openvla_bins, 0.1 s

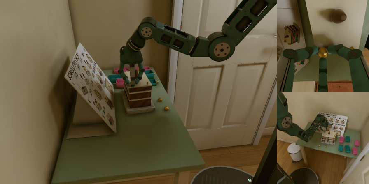R -27 -43 847, 1 87 49, 91 19 -36, 25, tips 0 -21 152, 18 11 152, -18 10 152. Base. Camera 1331, -1 -87 -49

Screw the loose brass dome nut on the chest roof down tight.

128 128 128 128 128 128 38 128 131 128 126 127 128 130 127 128 128 128 128
